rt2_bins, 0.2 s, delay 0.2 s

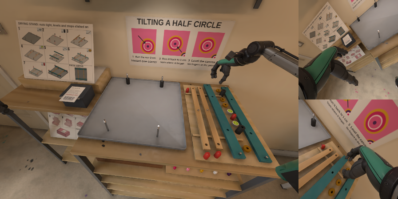R 564 -525 132, 0 -1 -100, 100 0 0, 38, tips 15 20 124, 24 73 125, 6 73 126, -10 40 66, -21 39 60. L 398 322 218, -1 -1 -100, -93 37 0, 96, tips 15 12 123, 21 -106 124, 4 -106 125, -13 -107 122, -28 -104 102. Base. Head -15 38. Camera 122 -24 491, 70 -20 -68, -26 -97 2

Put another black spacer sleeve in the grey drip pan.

0 128 128 128 128 128 128 154 128 128 128 128 128 128 128 128 128 128 128 128 128 128 128 128 128 128 128 128 128 0 128 128 128 128 128 128 128 128 128 128 128 128 128 128 128 128 128 128 128 128
